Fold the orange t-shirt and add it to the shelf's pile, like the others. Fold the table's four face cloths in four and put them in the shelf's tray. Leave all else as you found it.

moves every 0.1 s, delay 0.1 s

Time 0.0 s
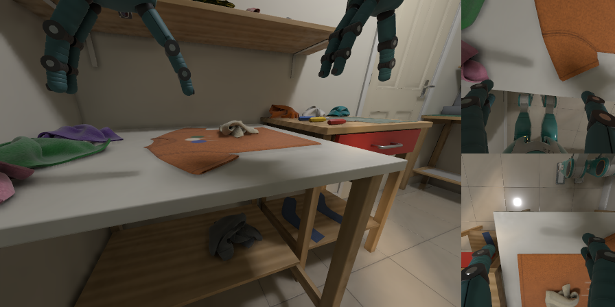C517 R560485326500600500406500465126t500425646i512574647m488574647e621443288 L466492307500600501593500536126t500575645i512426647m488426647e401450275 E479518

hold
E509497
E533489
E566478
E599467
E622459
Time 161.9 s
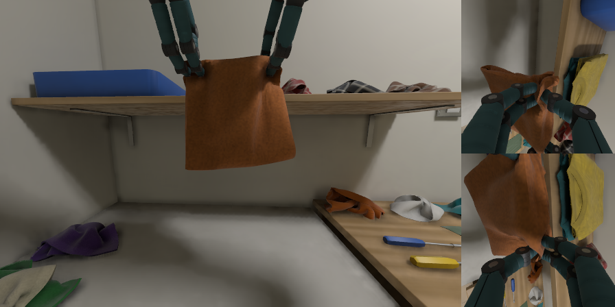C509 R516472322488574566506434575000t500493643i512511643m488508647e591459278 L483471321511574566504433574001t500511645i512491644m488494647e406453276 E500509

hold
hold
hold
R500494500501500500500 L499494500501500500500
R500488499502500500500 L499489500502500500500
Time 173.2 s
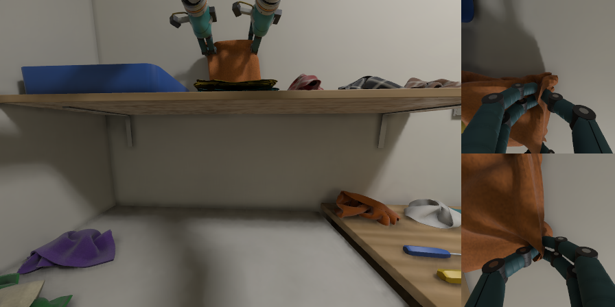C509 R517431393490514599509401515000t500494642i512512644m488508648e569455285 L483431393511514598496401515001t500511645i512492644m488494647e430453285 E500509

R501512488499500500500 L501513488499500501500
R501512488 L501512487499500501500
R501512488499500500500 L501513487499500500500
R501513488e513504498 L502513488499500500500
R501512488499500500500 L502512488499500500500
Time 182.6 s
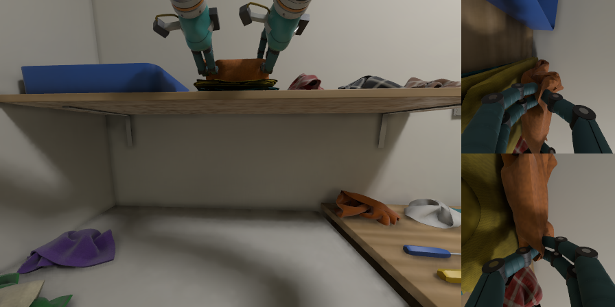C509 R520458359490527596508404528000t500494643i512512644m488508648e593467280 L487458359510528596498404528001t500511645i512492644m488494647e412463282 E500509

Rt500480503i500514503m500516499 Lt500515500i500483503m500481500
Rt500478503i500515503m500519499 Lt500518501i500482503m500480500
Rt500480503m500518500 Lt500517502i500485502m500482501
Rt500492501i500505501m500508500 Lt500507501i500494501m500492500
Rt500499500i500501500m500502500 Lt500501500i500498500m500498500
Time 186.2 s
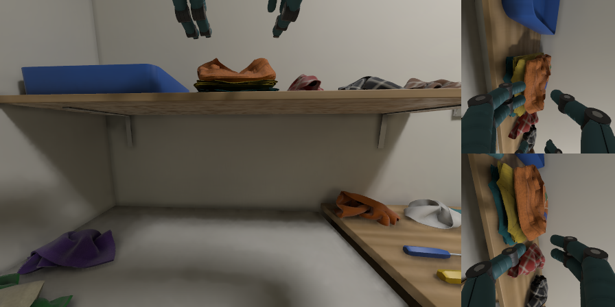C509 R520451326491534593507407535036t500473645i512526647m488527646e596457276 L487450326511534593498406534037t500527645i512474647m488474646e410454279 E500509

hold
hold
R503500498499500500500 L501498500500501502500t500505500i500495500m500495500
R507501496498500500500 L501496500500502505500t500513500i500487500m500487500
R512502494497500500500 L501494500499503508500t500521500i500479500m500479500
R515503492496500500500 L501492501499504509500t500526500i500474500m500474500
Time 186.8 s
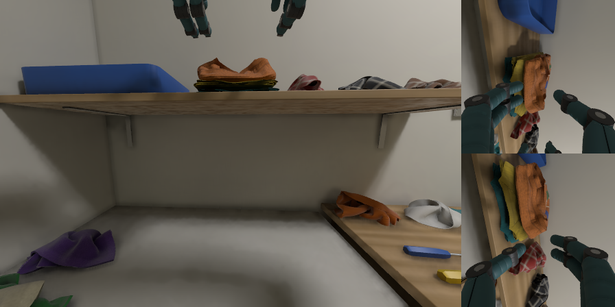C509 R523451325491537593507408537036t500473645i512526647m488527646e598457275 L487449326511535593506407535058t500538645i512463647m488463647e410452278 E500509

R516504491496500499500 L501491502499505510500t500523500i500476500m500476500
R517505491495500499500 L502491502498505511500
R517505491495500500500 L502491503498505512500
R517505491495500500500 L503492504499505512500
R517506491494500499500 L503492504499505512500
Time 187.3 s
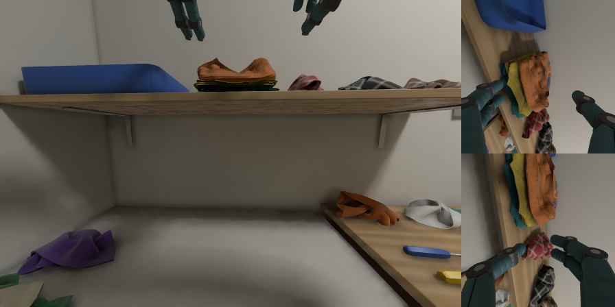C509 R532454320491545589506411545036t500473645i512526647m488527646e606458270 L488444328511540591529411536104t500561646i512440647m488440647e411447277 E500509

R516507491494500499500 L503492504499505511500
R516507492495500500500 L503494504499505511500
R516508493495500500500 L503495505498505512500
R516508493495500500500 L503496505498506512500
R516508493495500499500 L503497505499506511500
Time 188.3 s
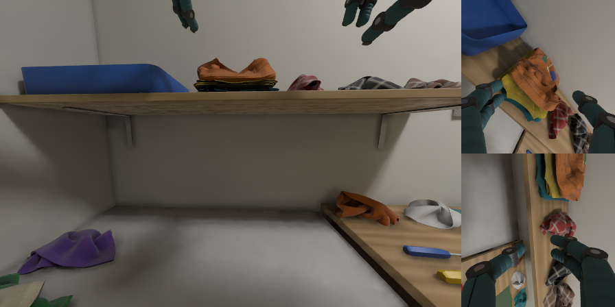C509 R550464312493562578504422563036t500473645i512526647m488527646e620461257 L492440333510549587571435528104t500561646i512440647m488440647e417440276 E500509

R514511495494501499500 L504500509500507511500
R514513495495501499500e511500485 L505500510500506511500
R514513495495500499500e512500484 L505499510499506511500
R515514494494500499500 L505499511499507511500e506494499
R514515495494500499500 L505501512500507511500
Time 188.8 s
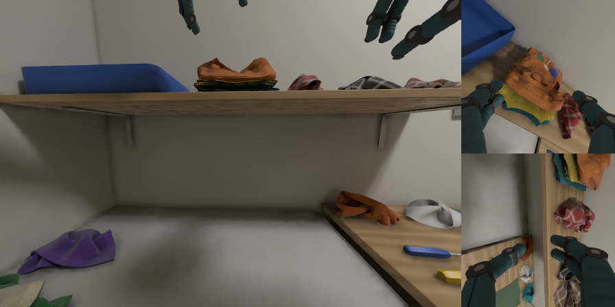C509 R558471309495571571503429571036t500473645i512526647m488527646e626462249 L494441339510552585586452519104t500561646i512440647m488440647e420438276 E500509

R514513496494500498500 L506498512501506510500
R514517496494501498500 L506501513499506510500
R514517496494501499500 L506500514499507511500
R513517496494500499500 L507500514500507511500
R513517496495500499500 L507500515500506511500
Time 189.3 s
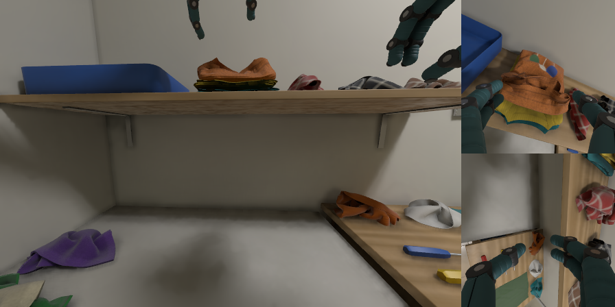C509 R565480306497578563501437578036t500473645i512526647m488527646e631463242 L498440346510554583595471508104t500561646i512440647m488440647e426437277 E500509

R513518496495501499500 L507500515500506511500
R513519497494501499500 L507499516500507511500
R512520498494500499500 L507499516500507510500
R512519498494500499500 L507500516500506510500
R511517498495500499500 L506500515500505509500
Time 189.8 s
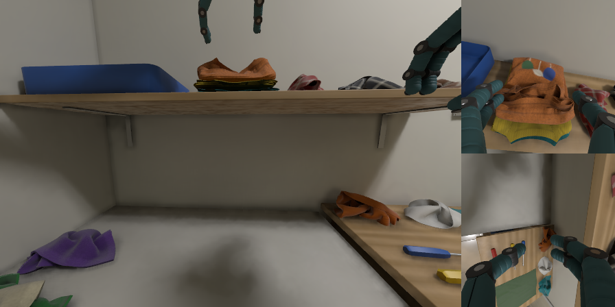C509 R572490304499584554501446584036t500473645i512526647m488527646e634464235 L502440355508557582600492496104t500561646i512440647m488440647e434436278 E500509

R508514498496500499500 L506500511500505507500
R506510499 L504500508500504505500
R503505500499500499500 L501500505
L500500501501500501500
L500500500
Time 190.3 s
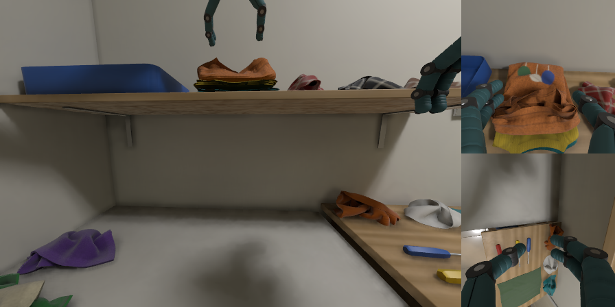C509 R575495304500586550500450586036t500473645i512526647m488527646e634465233 L503440359508557582600500491104t500561646i512440647m488440647e438436278 E500509

L500500500500500500500
hold
L500500501
L500500505
L500500511500501501500
L501501516499502501500
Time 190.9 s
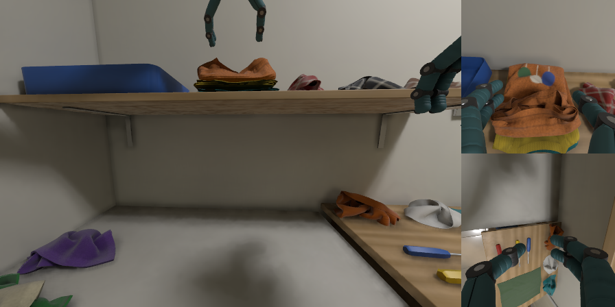C509 R575495304500586550500450586036t500473645i512526647m488527646e634465233 L504440361508557582599501490104t500561646i512440647m488440647e440436278 E500509

L500502520499502501500
L500502522500502501500
L500503522500502502500
L501504519500503502500
L501504517500503501500
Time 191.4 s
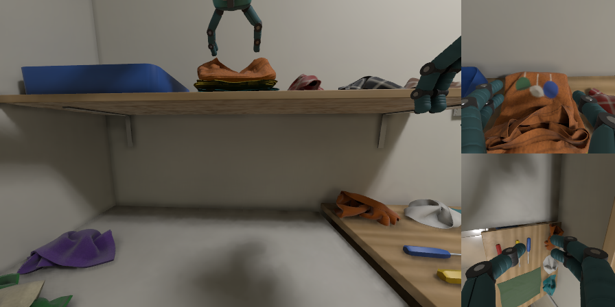C509 R575495304500586550500450586036t500473645i512526647m488527646e634465233 L504442372510559580599503485104t500561646i512440647m488440647e448438279 E500509

L500505515499502501500
L500506513499502502500
L501507510499502501500
L500510508498501501500
L499514507498500501500
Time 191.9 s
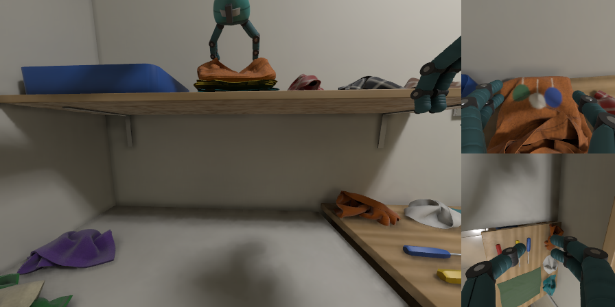C509 R575495304500586551500449586036t500473645i512526647m488527646e634465233 L504446379511561578598505482104t500561646i512440647m488440647e456441279 E500509

L500518506498500500500
L500520505498499500500
L500520504497499500500
L500516502
L500512501499500500500
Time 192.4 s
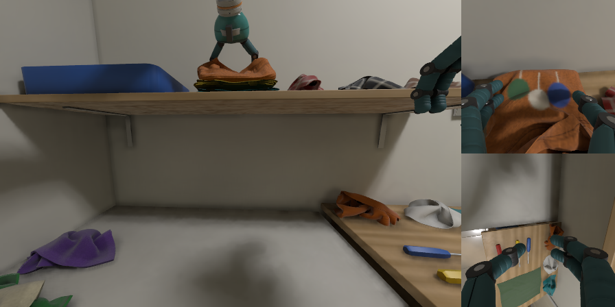C509 R575495304500586550500450586036t500473645i512526647m488527646e634465233 L504456381511565576598505482104t500561646i512440647m488440647e456445281 E500509

L500507500
hold
hold
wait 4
L500500497499500501500
L499500494498500501500
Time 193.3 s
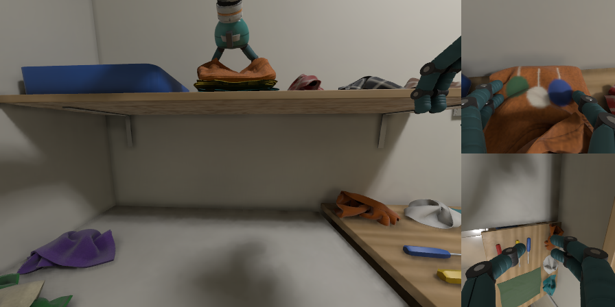C509 R575495304500586550500450586036t500473645i512526647m488527646e634465233 L504458381510565575598505482104t500561646i512440647m488440647e456446281 E500509

L499500491497500501500
L499500488496500501500
L500500486495500501500
L500500486495500501500
L500500486495500501500
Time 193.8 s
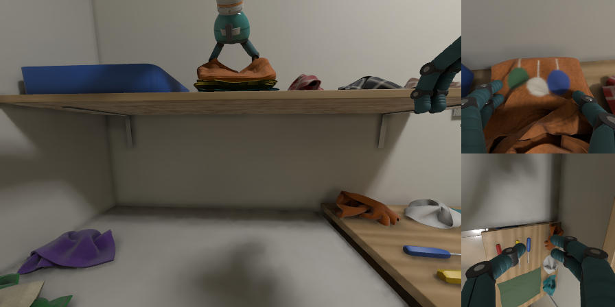C509 R575495304500586550500450586036t500473645i512526647m488527646e634465233 L504458375509570571598506482104t500561646i512440647m488440647e453444281 E500509

L500501485495500501500
L500501485495500501500
L500501485495500501500
L500501485495500500500
L500501485496499500500
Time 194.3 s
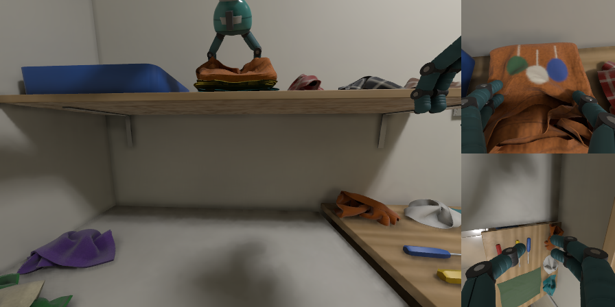C509 R575495304500586550500450586036t500473645i512526647m488527646e634465233 L504458367508577564598506482104t500561646i512440647m488440647e449442281 E500509

L500501485496499501500
L500501485495500501500
L500501485495500501500
L500501486496500501500
L501502485497500501500
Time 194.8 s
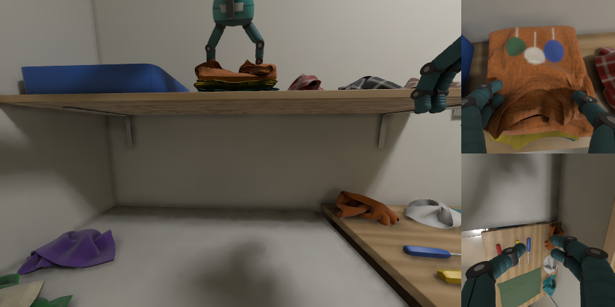C509 R575495304500586550500450586036t500473645i512526647m488527646e634465233 L503459358506581558598506482104t500561646i512440647m488440647e447441281 E500509

L501503485497500500500
L500503486
L499503486498500500500
L500503485498500501500
L500503485498500501500
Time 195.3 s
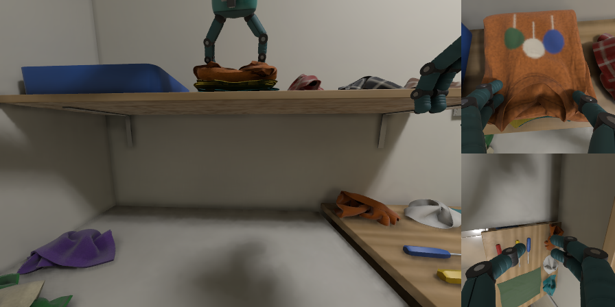C509 R575495304500586550500450586036t500473645i512526647m488527646e634465233 L503460350506584554598505482104t500561646i512440647m488439647e442440281 E500509

L500504485498500500500t500501500
L500504485498500500500
L500503485
L500502484
L500502483499500500500
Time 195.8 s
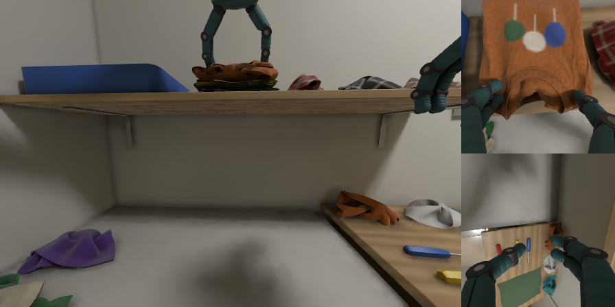C509 R575495304500586550500450586036t500473645i512526647m488527646e634465233 L504462342505585553598505482105t500562646i512440647m488439647e438440280 E500509

L500502483
L500502484
L500501486
L500500488501500500500
L500499490503500500500
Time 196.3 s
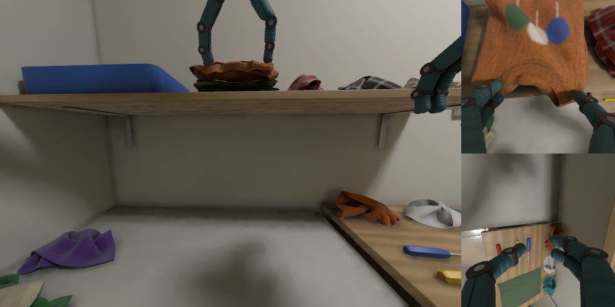C509 R575495304500586550500450586036t500473645i512526647m488527646e634465233 L503463333505585552598505482105t500562646i512440647m488439647e434440280 E500509

L500496491505500499500
L500493492505501499500
L500489492505501499500
L500487493506500499500
L500485494506500499500
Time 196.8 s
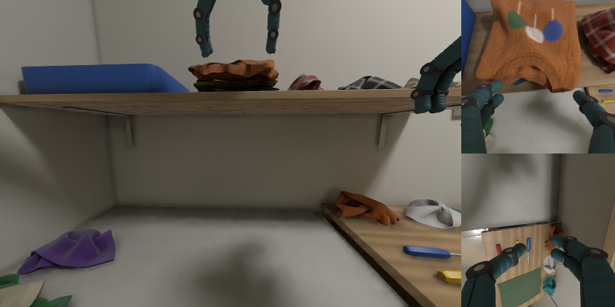C509 R575495304500586550500450586036t500473645i512526647m488527646e634465233 L503459329507580560598505482105t500562646i512440647m488439647e430437278 E500509

L500483495506500499500
L500482496505500499500
L500483497505501499500
L500486498504500500500
L500489499503500500500
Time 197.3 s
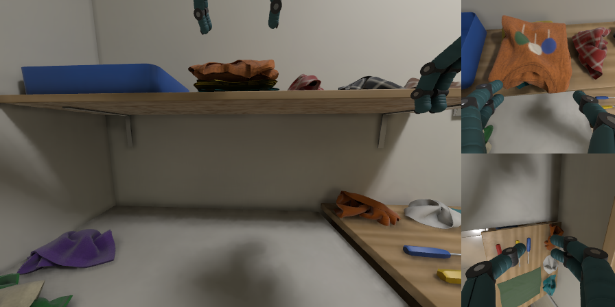C509 R575495304500586550500450586036t500473645i512526647m488527646e634465233 L503450327509573568598505482105t500562646i512440647m488439647e429433276 E500509

L500494500
hold
hold
hold
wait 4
L498496499502500499500
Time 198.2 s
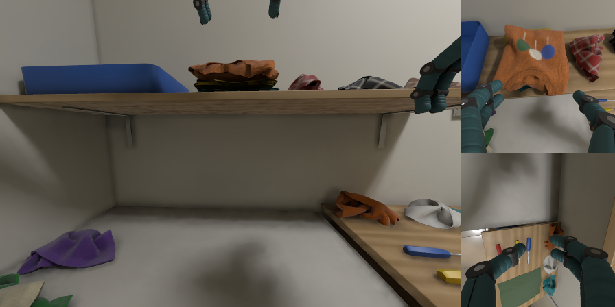C509 R575495304500586550500450586036t500473645i512526647m488527646e634465233 L503448327509571569598506482105t500562646i512440647m488439647e429433276 E500509

L495492498504499498500
L491487497507499497500
L488483497509499496500
L487480497509498496500
L488480497509498495500
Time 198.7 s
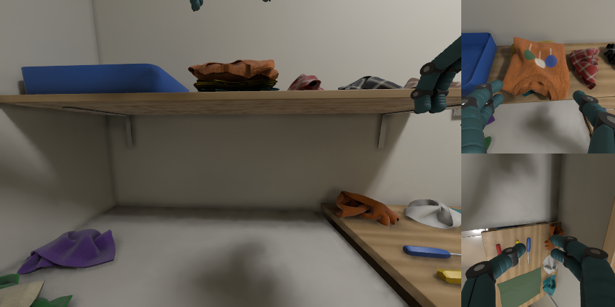C509 R575495304500586551500449586036t500473645i512526647m488527646e634465233 L498440325511561578599502485105t500562646i512440647m488439647e423431273 E500509

L488481496510498495500
L488482496510498496500
L490485497507499497500
L494490499505499498500
L497495500
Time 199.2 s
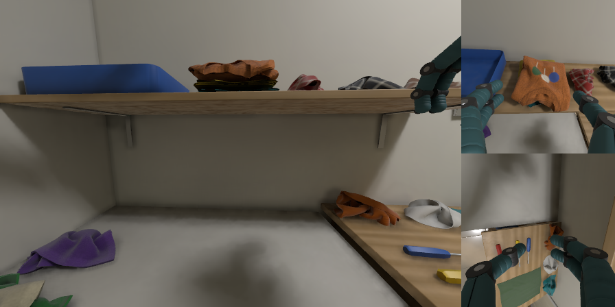C509 R575495304500586551500449586036t500473645i512526647m488527646e634465233 L493431324513548587599497487105t500562646i512440647m488439647e416430270 E500509

hold
hold
hold
L500500505499501501500t500491500i500508500m500508500
L500500512499502501500t500488500i500511500m500512500
L500501519498504502500t500489500i500511500m500512500
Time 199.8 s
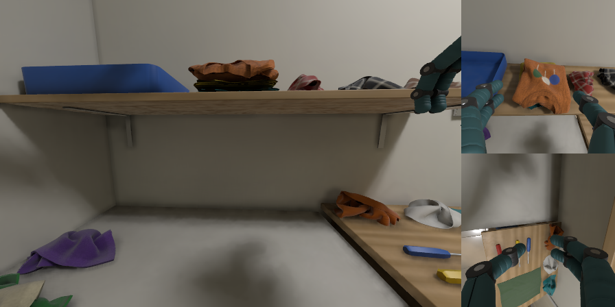C509 R575495304500586551500449586036t500473645i512526647m488527646e634465233 L493430325513548587599498487098t500558646i512443647m488443647e416431270 E500509

L500502523497504503500t500493500i500511500m500512500
L500502525497505504500t500496500i500511500m500512500
L500503526497505504500t500496500i500511500m500512500
L500504526497505504500t500494500i500512500m500512500
L500504525497505504500t500492500i500512500m500510500
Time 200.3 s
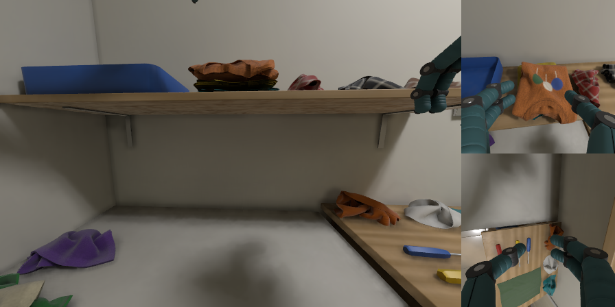C509 R575495304500586550500450586036t500473645i512526647m488527646e634465233 L493432338517554583598503478070t500548646i512459647m488461647e418433273 E500509

L500505524497505504500t500491500i500505500m500505500
L500505524497505503500t500490500i500505500m500504500
L500505523497506503500t500498499i500503499m500503499
L500506522497506504500t500487497i500513497m500513497
L500508522496506505500t500495500i500501500m500501500
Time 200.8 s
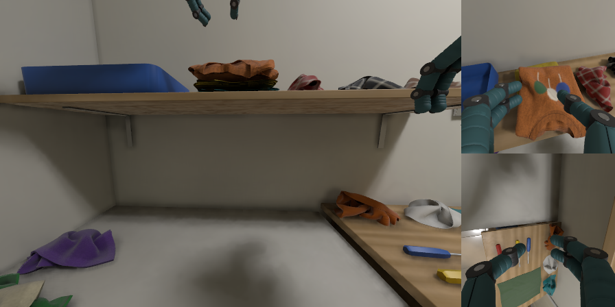C509 R575495304500586550500450586036t500473645i512526647m488527646e634465233 L493435352521560577594508468051t500537645i512469646m488469646e424436276 E500509

L501510521495506506500
L502513520495507506500
L502515519496507505500
L502517517496507505500
L502517515496506505500
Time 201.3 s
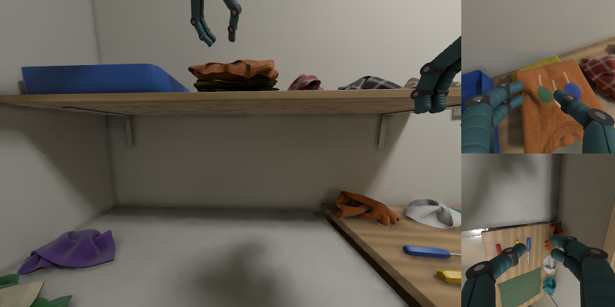C509 R575495304500586550500450586036t500473645i512526647m488527646e634465234 L494442363523569568588514455045t500532645i512470647m488470647e433439279 E500509

L502515512496505504500
L501511509497504503500
L500506504499502502500
hold
hold
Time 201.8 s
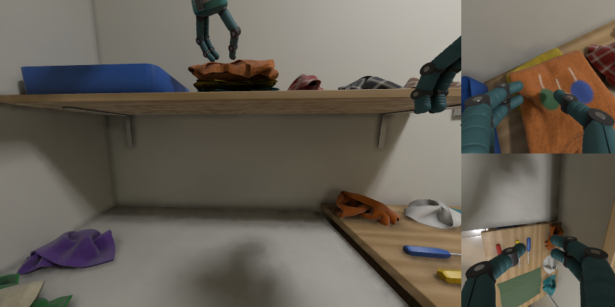C509 R575495304500586550500450586036t500473645i512526647m488527646e634465233 L494448367524574562584517448045t500532645i512470647m488470647e438440280 E500509

hold
hold
L500502500
L500504500
L500505501
L500506501
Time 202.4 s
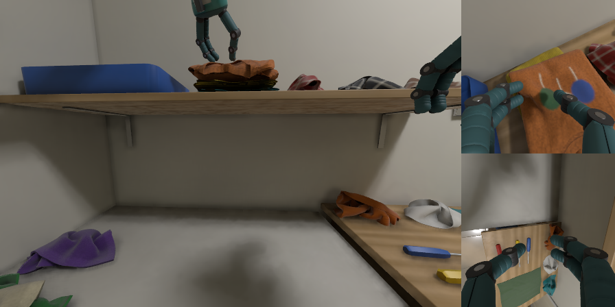C509 R575495304500586550500450586036t500473645i512526647m488527646e634465233 L494449367524574563584517448045t500532645i512470647m488470647e437441281 E500509

L500506500
L500506500
L500506500
L500506500
L501505500
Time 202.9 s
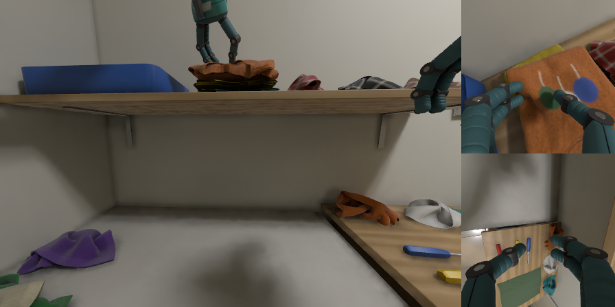C509 R575495304500586550500450586036t500473645i512526647m488527646e634465233 L494452367524574563584517448045t500532645i512470647m488470647e435443281 E500509

L500505500
L500506500
L500506500
L500506500
L499505500
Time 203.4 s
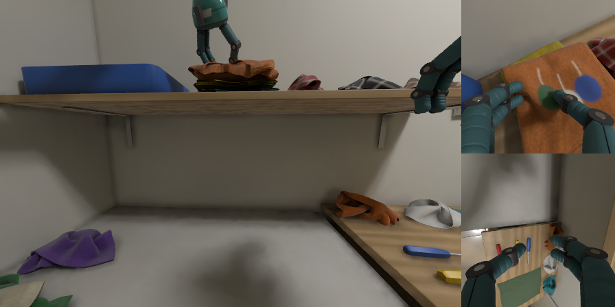C509 R575495304500586550500450586036t500473645i512526647m488527646e634465233 L495455367524574563584517448045t500532645i512470647m488470647e434444282 E500509

L500505500
L500505500
L500506500
L500506500500499500500
L500506500
